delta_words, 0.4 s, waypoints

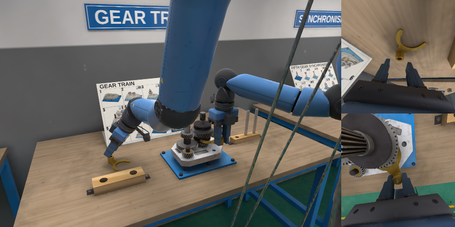R 180 378 722, 0 100 0, 91 0 42, 24. L -239 438 767, -55 83 12, -21 0 -98, 44. Base. Camera 493, 0 35 94, 100 1 0

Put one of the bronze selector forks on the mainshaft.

R left 6 up 1 away 7 tipaway 0 close 24
